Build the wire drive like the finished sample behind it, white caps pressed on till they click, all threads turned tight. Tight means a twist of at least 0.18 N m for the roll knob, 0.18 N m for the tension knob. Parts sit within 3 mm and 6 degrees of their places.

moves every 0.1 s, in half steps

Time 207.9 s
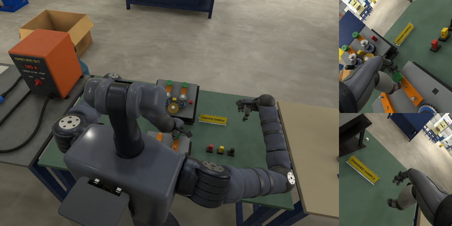C547 R604700434500600500501500600048t515515624i524578626m506578625r490540565l479539559e606673334 L518710407500600500454500411023t515473624i524435625m506435625r491460559l479460553e443653434

Lr500499498l500500498
L500500500500506500500
L500500500500542500500e463480509
L500500500500580500500r499499499l500499499
L500500500500600498500t500475492i498510497e409458513
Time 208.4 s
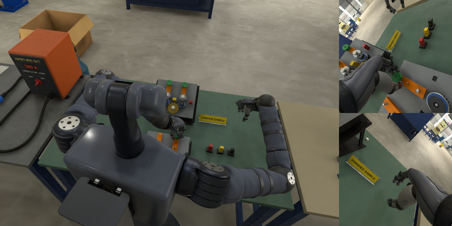C547 R604700434500600500501500600048t515515624i524578626m506578625r490540565l479539559e606674334 L518711407499600500430499428023t517473624i524435625m505436625r490459557l479459552e435650436

L500500500498598498500t499472490i498512496m500512495r499499499
L500498500500562498500t498469488i498514495m500513494r500498499
L502498500500524498500t497469487i498516495m500514494
Lt496469487l500499500
Lt495469487m501513494
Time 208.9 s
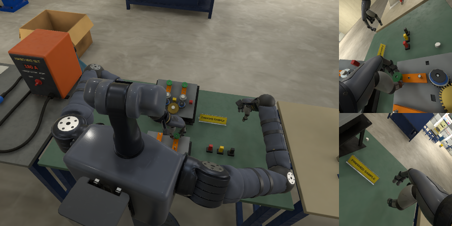C547 R604700434500600500501500600048t515515624i524578626m506578625r490540565l479539559e606674334 L517711407500600500405500468022t520472624i523434625m505437625r490457556l478458551e425644436

L502498498500506500500
L502500498500534500500
Re500500498 L500500496498566502500t494469487e492438501
L500500498498564500500e504432498
L502498494498534498500t494471488
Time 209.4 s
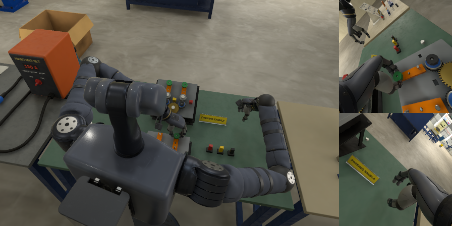C547 R604700435500600500501500600048t515515624i524578626m506578625r490540565l479539559e606673334 L517711408500600500400500504020t518471624i522433625m506438624r490457556l478458551e423635436

hold
Li499518494m500510495
hold
L501500492500512500500
L499500492500534502500e520454497
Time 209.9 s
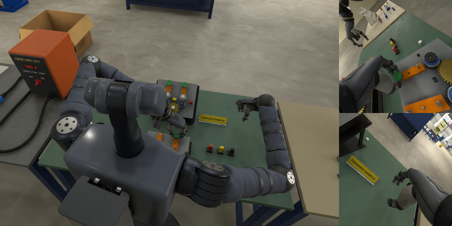C547 R604700435500600500501500600048t515515624i524578626m506578625r490540565l479539559e606673334 L517711408500600500400500508020t518471624i523433625m506438624r490457556l478458551e423633436

L499500492500548502500t493471488e530444494
L501500492500536500500e518470497
L499498492e504494500
L499498492498506500500e504498500
hold
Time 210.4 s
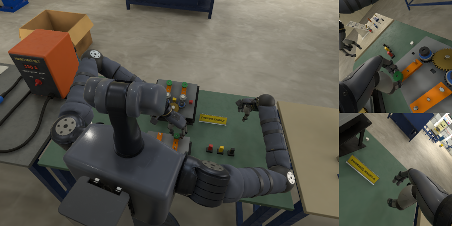C547 R604700435500600500501500600048t515515624i524578626m506578625r490540565l479539559e606673334 L518711408500600500405500530020t517471624i523433625m506439624r490457556l478458551e427626435

hold
Lt498475491i499517495m500508497
Lt496488497i500508498m500504499
Lt500501500i500499500m500499500
Lt499501500i500498500m500498500
Lt499502500i500497500m500497500
Lt500502500i500496500m500496500
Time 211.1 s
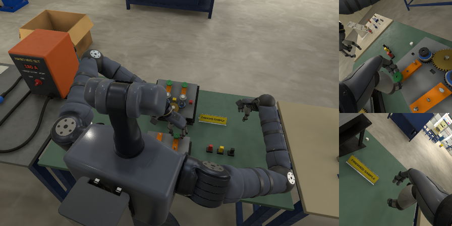C547 R604700434500600500501500600048t515515624i524578626m506578625r490540565l479539559e606673334 L518710407500600500405500531026t517474624i523430625m505436625r490457556l478458551e427626435

Lt499509500i500491500m500488500r500501502l500501501
Lt499510500i500494500m501486500r500500504l501502505
Lt498506500i500497500m501490500r500501504l500501503
Lm501497500r500502506l501502505
Lm500501500l500500503
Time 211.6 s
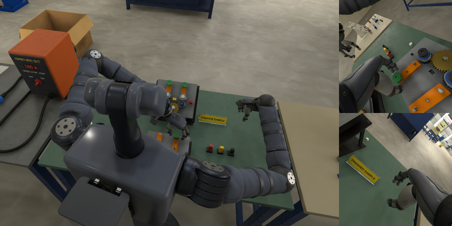C547 R604700434500600500501500600048t515515624i524578626m506578625r490540565l479539559e606673334 L518710407500600500405500531046t515483624i523423626m506422625r490459561l478460555e427626435

L498490500r500501504l500500502
L498476500l500500502
L500460500r500500502l501501502
L500452500
L500448500
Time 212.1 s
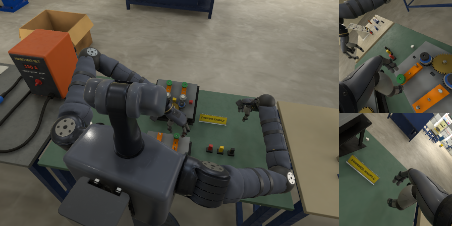C547 R604700434500600500501500600048t515515624i524578626m506578625r490540565l479539559e606673334 L518703407500600500405500531045t515483624i523423626m506423625r490460566l479461559e425622435

L500448500
L500464498e494478494
L500484500
hold
hold
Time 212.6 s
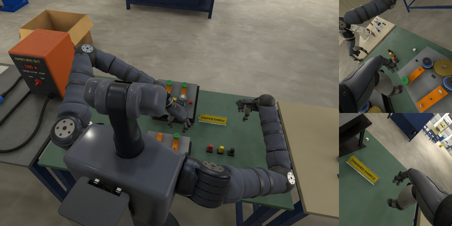C547 R604700434500600500501500600048t515515624i524578626m506578625r490540565l479539559e606673334 L518695407500600500405500531045t515483624i523423626m506423625r490460566l479461559e423618434

hold
hold
B500500503
B500500514
B500500532
R496500502 L496500500 B500500548
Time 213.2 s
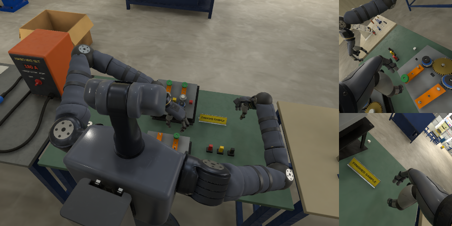C547 R600700440500600500497499600048t515515624i524578626m506578625r490540565l479539559e605673339 L514695408500600500404500527045t515483624i523423626m506423625r490460566l479461559e419619431

R492498505 B500500555
L494500502 B500500553
L498500500 B500500542
B500500523
R506500498 B495500506
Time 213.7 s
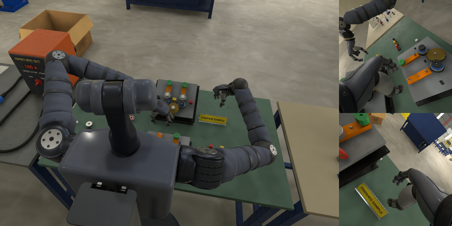C547 R577699459500600500481500598048t515515624i524578626m506578625r490540565l479539559e599673361 L498696414500600500401500511045t515483624i523423626m506424625r490460566l479461559e400619421

R508500495 L506500498 B483500499
B468500499
B455500500
B447500500
B444500501
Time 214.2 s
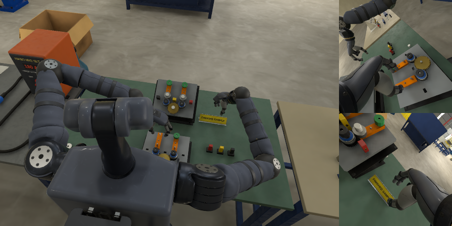C547 R575699441500600500480500598048t515515624i524578626m506578625r490540565l479539559e597673343 L496696396500600499401500511045t515483624i523423626m506424625r490460566l479461559e398619403

R500500500 B448500501
B457500501
B471500501
B486500501
hold
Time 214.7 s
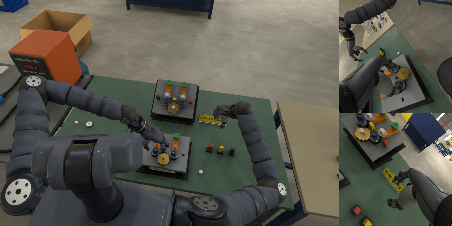C547 R571699421500600501480499598048t515515624i524578626m506578625r490540565l479539559e594673324 L492695376500600500401500511045t515483624i523423626m506424625r490460566l479461559e395619383

hold
hold
hold
hold
hold
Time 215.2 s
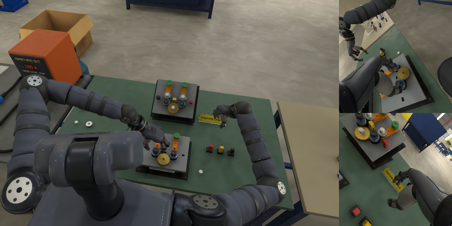C547 R571699422500600500480500598048t515515624i524578626m506578625r490540565l479539559e594673324 L492695376500600500401500511045t515483624i523423626m506424625r490460566l479461559e395619384

hold
hold
hold
L484502497
L464508499
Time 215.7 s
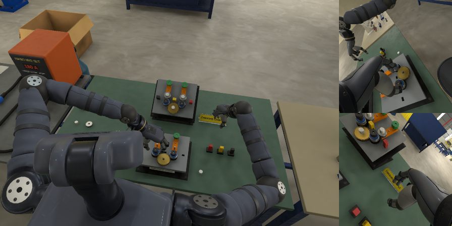C547 R571700422500600500480500598048t515515624i524578626m506578625r490540565l479539559e594673324 L491696377500600500401500511045t515483624i523423626m506424625r490460566l479461559e393619383

L444520500
L430530499500502500500
L418536498500504500500e426526473
L410542498e419528466
L406544499500502500500e417534458
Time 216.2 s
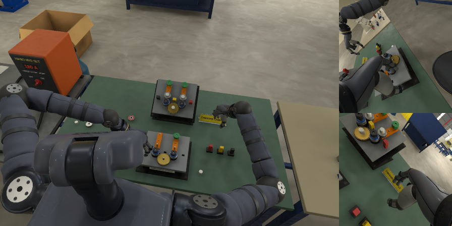C547 R571700422500600500480500598048t515515624i524578626m506578625r490540565l479539559e594673324 L472704377500600500401500512045t515483624i523423626m506424625r490460566l479461559e375625377

L404544499500504500500e416538450
L404544499e424534445
L408544499e428534441
L416540498500502502500e438534442
L424536499500504502500e450528447
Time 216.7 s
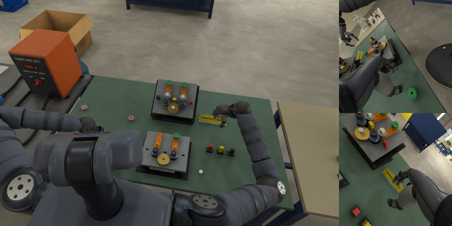C547 R571699422500600500480500598048t515515624i524578626m506578625r490540565l479539559e594673324 L447715376500600500401500514045t515483624i523423626m506424625r490460566l479461559e355635362

L438528500
L454522499
L474512500
hold
hold
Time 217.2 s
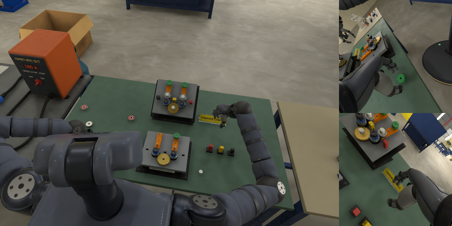C547 R571699422500600500480500598048t515515624i524578626m506578625r490540565l479539559e594674324 L437720376500600500401500516045t515483624i523423626m506424625r490460566l479461559e348638354

hold
L504512502
L506524502
L504530500
L502526500
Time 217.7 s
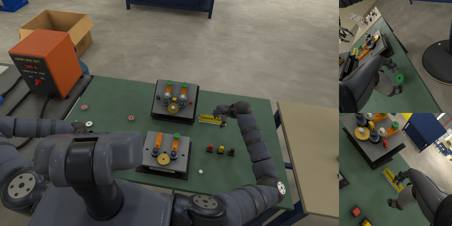C547 R571699422500600500480500598048t515515624i524578626m506578625r490540565l479539559e594674324 L438724376500600500401500516045t515483624i523423626m506424625r490460566l479461559e350639357

L500522500
L500516500
L500510500
hold
hold
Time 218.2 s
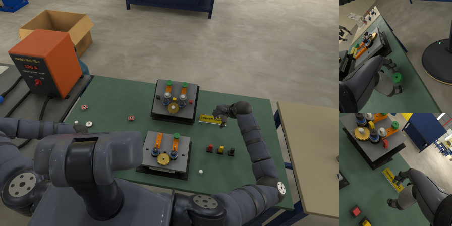C547 R571700422500600500480500598048t515515624i524578626m506578625r490540565l479539559e594674324 L438728376500600500401500516045t515483624i523423626m506424625r490460566l479461559e351641358

hold
Lt500495500i500505500m500504501
hold
Lt500495500i500505500m500505500
Lt500496500i500505500m500506500
Lt500496500i500505500m500506500
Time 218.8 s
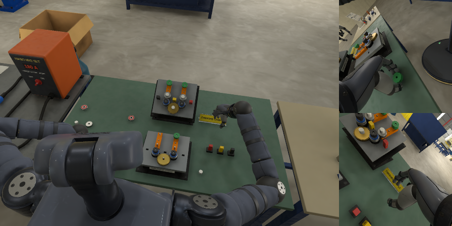C547 R571700422500600500480500598048t515515624i524578626m506578625r490540565l479539559e594674324 L438728376500600500401500516033t515478624i523430626m506429625r490460566l479461559e351641358

Lt500496500i500505500m500505500
Lt500496500i500505500m500506500
Lt500499500i500501500m500506500
Li500502500m500501500
Lt501492498i500504499m500502498r500500499
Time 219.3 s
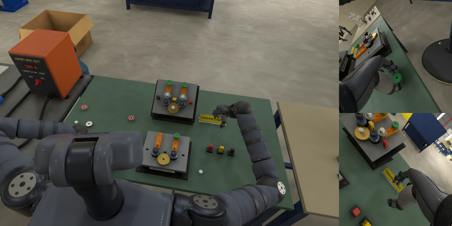C547 R571699422500600500480500598048t515515624i524578626m506578625r490540565l479539559e594674324 L438728376500600500401500516026t515476625i523434626m506436626r490460566l479461559e351641358

L500500500t501484496i499507498m500505497r500500497l500500497
hold
L502488500i499508498m500506498r500500497l501500497
L502470502r500500497l501499498
L515460509500496500500t502486497r500500497l501499498
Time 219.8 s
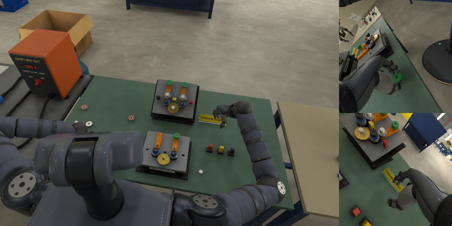C547 R571700422500600500480500598048t515515624i524578626m506578625r490540565l479539559e594674324 L438724377500600500401500515023t515474624i524435626m506436625r490460561l479460555e350640357

L537460519500490500500r500500497l500500498
L558462532500480500500t502485496i499509497r500500497l500500498
L573466543500472500500m500507497l500500498
L582470548500466500500t502484496r500499498l500499498e562466560
L584472548500464500500t502483495e570466559
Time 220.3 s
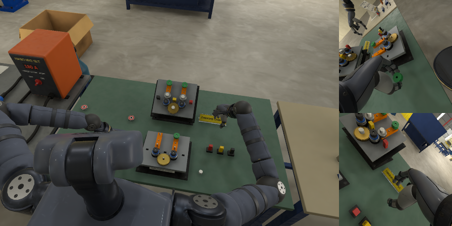C547 R571699422500600500480500598048t515515624i524578626m506578625r490540565l479539559e594673324 L456715387499600500400499492023t515473624i524435625m506436625r491459558l479460552e360634368

L584472546500464500500t502481494i498510497m500508497r499499498l500499499e572476553
L586472546500464498500r499499499l500499499e572486547
L584472548500464498500t502482495e573492543
L584472548502464500500m499508497r500498499
L582474546502464500500
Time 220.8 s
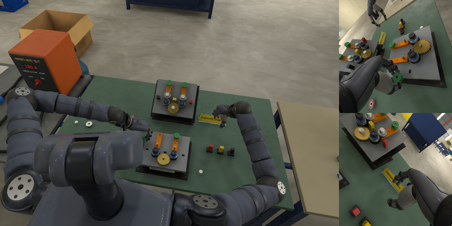C547 R571699422500600500480500598048t515515624i524578626m506578625r490540565l479539559e594673324 L476708398500600500407499464023t515473624i524435625m506436625r490458556l478458551e380630380

L582474546502466498500
L573476543500470500500
L563482538500476500500e568494519
L548492529500484500500
L531504518502492500500
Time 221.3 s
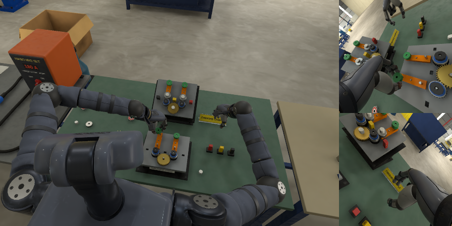C547 R571700422500600500480500598048t515515624i524578626m506578625r490540565l479539559e594673324 L495703409500600499418499442022t515473624i524435625m506437625r490457556l478458551e399629387

L517510509
hold
L500502500
hold
hold
L500502500498500498500
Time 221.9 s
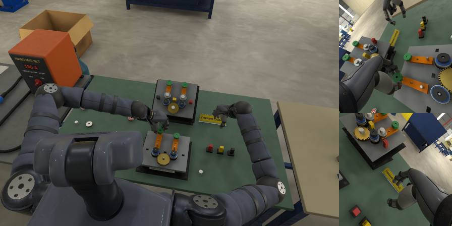C547 R571700422500600500480500598048t515515624i524578626m506578625r490540565l479539559e594673324 L497705410500600500419500441022t515473624i524435625m506437625r490457556l478458551e401631387

L500504500496500496500
L498506502
L498508500
L500508500
L500508500
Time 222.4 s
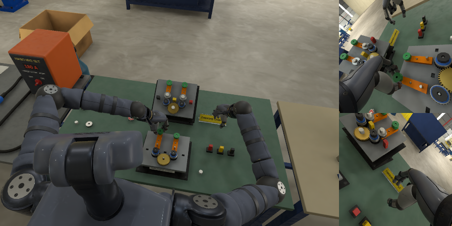C547 R571700422500600500480500598048t515515624i524578626m506578625r490540565l479539559e594674324 L497706410501600498419500441022t515473624i524435625m506437625r490457556l478458551e400632387

L500512500
L500514500
L500512500
L500508498
hold
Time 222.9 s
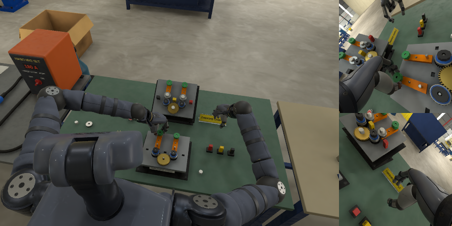C547 R571699422500600500480500598048t515515624i524578626m506578625r490540565l479539559e594673324 L497709410501600498419500441022t515473624i524435625m506437625r490457556l478458551e401634388

hold
L500502500t502486496i499508498m500505498
Lt501495499i500503499m500502499
Lt500501500i500499500m500499500
Lt500502500i500498500m500498500
Lt500503500i500497500m500497500
Lt500504500i500496500m500496500
Lt500511500i500488500m500486500r500502504l500501504
Lt500514500i500485500m500483500r500501503l500501503
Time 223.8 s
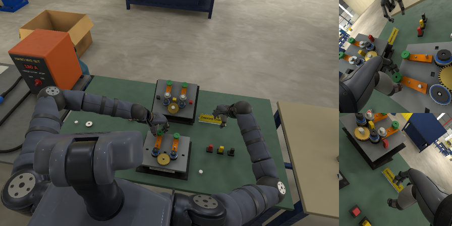C547 R571700422500600500480500598048t515515624i524578626m506578625r490540565l479539559e594674324 L497710410501600498419500441032t515478624i524430625m506432625r490457556l478458551e401635388

Lr500502506l501502506
Lr500500504l500501503
Lr500500504l500500503
Lr500500502l500500502
L502498504r500500502
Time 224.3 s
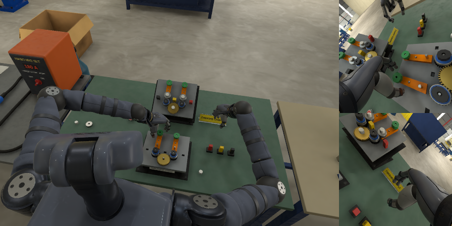C547 R571700422500600500480500598048t515515624i524578626m506578625r490540565l479539559e594673324 L497710410501600498419500441060t515491624i524416625m506416625r490459563l478460557e401635388

L514498527502500502500
L528496550504500502500r500500502l501500501
L536498550502500502500r500501501e542498505
L538498533r500501501e546498505
L545498509t502494500
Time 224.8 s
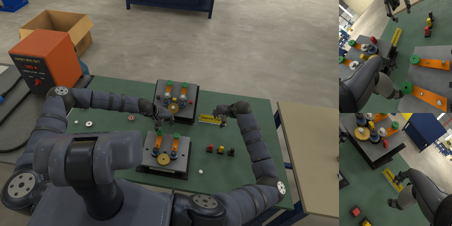C547 R571699422500600500480500598048t515515624i524578626m506578625r490540565l479539559e594673324 L503709420500600500419500442065t512496624i524416625m506416625r490460566l479461559e409634389

L547500485t504493501
L529500462t507494501
L504500448t508498501
L477502456t507503500
L458502475t504506500e460490497
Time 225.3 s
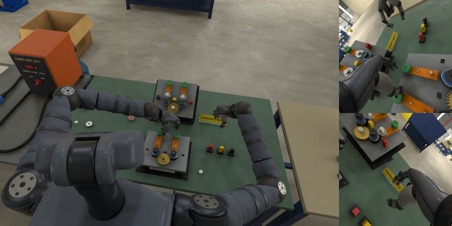C547 R572700422500600500480500598048t515515624i524578626m506578625r490540565l479539559e594673324 L508709412500600500419500442055t518486625i524416625m506416625r490460566l479461559e412635389

L454500503t500505500
L462502523t496506500
L479502538t492505500
L497502544t491501500
L521500539t490495500
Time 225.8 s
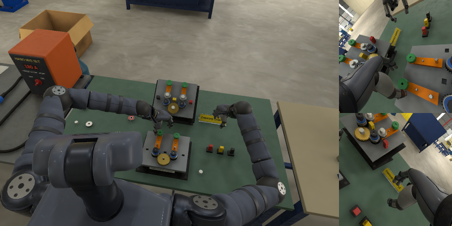C547 R571699422500600500480500598048t515515624i524578626m506578625r490540565l479539559e594673324 L501709417500600500419500441068t517499624i524416625m506416625r490460566l479461559e407634388

L540500523t494491500
L548500497t498490500
L542500473t502491500e536496501
L519498455t506494501
L490500451t508499501
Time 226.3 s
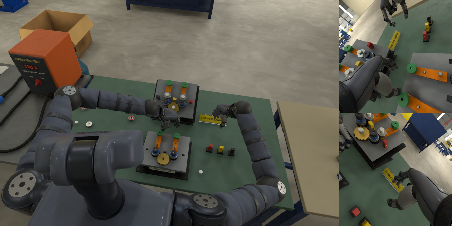C547 R571700422500600500480500598048t515515624i524578626m506578625r490540565l479539559e594673324 L509709416500600500419500442052t508483623i524416625m506416625r490460566l479461559e414634389

L465502464t508505501
L453504487t505509501
L455504513t500511501
L466504532t496511500
L485504543t492508500e500498500
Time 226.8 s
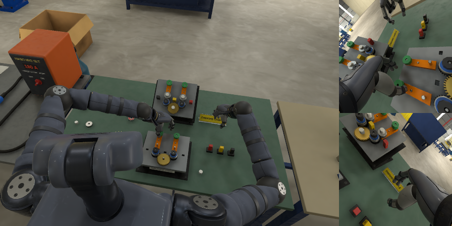C547 R571699422500600500480500598048t515515624i524578626m506578625r490540565l479539559e594673324 L502709412500600500419500442059t525490625i524416625m506416625r490460566l479461559e406634388

L507502546t491501499e516496501
L532500532t491495500
L545500515t494491500
L545500485t499491500
L533498460t503492500
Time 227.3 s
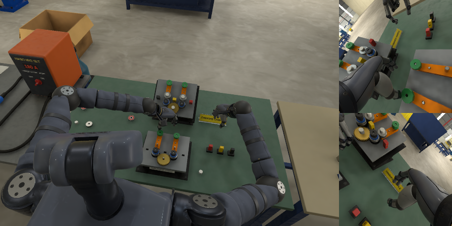C547 R571700422500600500480500598048t515515624i524578626m506578625r490540565l479539559e594674324 L507710420500600500419500442062t506493623i524416625m506416625r490460566l479461559e414634389

L506500449t507495501
L480500451t510502501
L460504473t509508502e466494498
L452506499t504512501e462492497
L460504523t499512501
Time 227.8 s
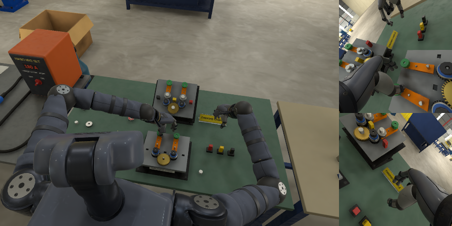C547 R572699422500600500480499598048t515515624i524578626m506578625r490540565l479539559e594673324 L504709411500600500419500442054t522485625i524416625m506416625r490460566l479461559e409633389

L473504540t494510500
L497502546t493505500
L519502541t492498500
L540500521t493493500
L550500500t496489500
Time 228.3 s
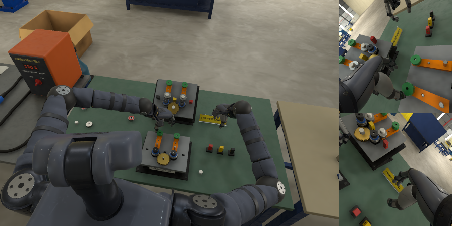C547 R571699422500600500480500598048t515515624i524578626m506578625r490540565l479539559e594673324 L504710420500600500419500441070t511501624i524416625m506416625r490460566l479461559e411634389

L540498471t501488500e534498502
L522498450t507490501e510490499
L494500448t510497501e488490499
L465504458t510504501
L447504482t506508501
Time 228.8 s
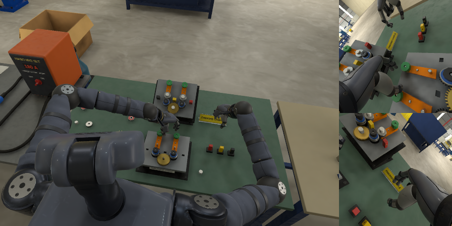C547 R572700422500600500480500598048t515515624i524578626m506578625r490540565l479539559e594673324 L507710411500600500419500442050t517481624i524416625m506416625r490460566l479461559e412632389

L442504502t501510501
L461502509t498510500
Lt496507500
Lt497501500
Lt497498500
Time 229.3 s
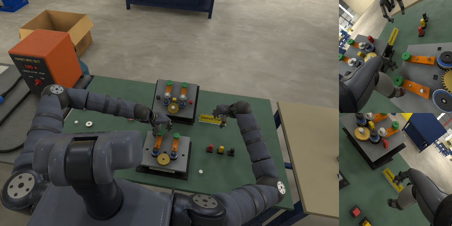C547 R571700422500600500480500598048t515515624i524578626m506578625r490540565l479539559e594673324 L499710412500600500419500441062t517493625i524416625m506416625r490460566l479461559e405632388

L500500504
L502500524
L509500541
L521500541e526498502
L532500530
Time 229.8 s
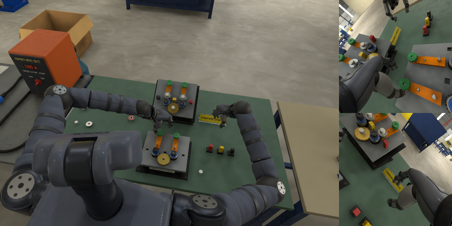C547 R571699422500600500480500598048t515515624i524578626m506578625r490540565l479539559e594673324 L501710418500600500419500442064t514496624i524416625m506416625r490460566l479461559e408633388

L543498513t501494500
L550498492t503493500
L536498465t505494500
L512500449t507497500
L483500455t505501501e484490499
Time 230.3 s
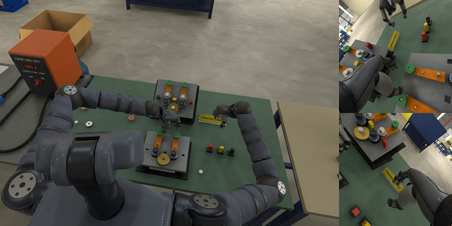C547 R571700422500600500480500598048t515515624i524578626m506578625r490540565l479539559e594673324 L510710416500600500419500442054t514485624i524416625m506416625r490460566l479461559e415633389

L462502471t503505501e468490498
L458500495t499505500e460490497
L459502515t496507500
L472502532t493506500
L485500543t490503500
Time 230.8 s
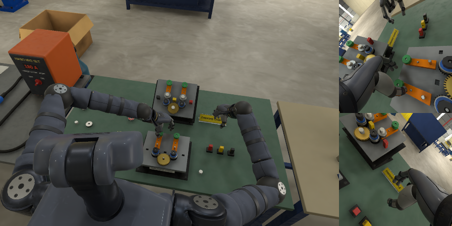C547 R571699422500600500480500598048t515515624i524578626m506578625r490540565l479539559e594673324 L502710413501600500419500441062t524493624i524416625m506416625r490460566l479461559e408631388

L504500550
L522500549t488494500
L540500533t486487500
L553498514t483478501e546498501
L549498488t482470501
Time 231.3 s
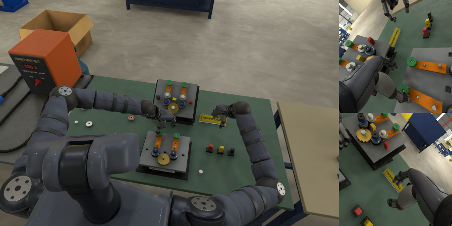C547 R570698421500600501480499598048t515515624i524578626m506578625r490540565l479539559e594673324 L505710417499600499420498441084t522515622i524416625m506416625r490460566l479461559e414633388

R511510507 L538498471t484464500
R512510505 L510500469t488461498
L476500478t492463496
R498500502 L439502490
R490494501 L422500500t497493498e433488493
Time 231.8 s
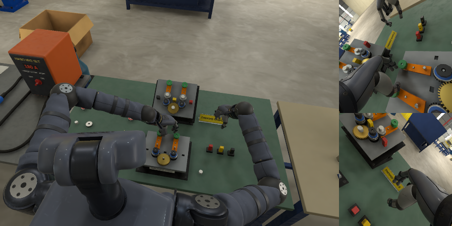C547 R573700422499600500480500598048t515515624i524578626m506578625r490540565l479539559e594673324 L505710409500600500419500442036t514467620i524416625m506416625r490460566l479461559e410631389

R490496503 L436500507t493507501
R492500505 L461504513t488517504
L479510518500498502500t485522505
Lt488520503
R502500502 Lt502514503
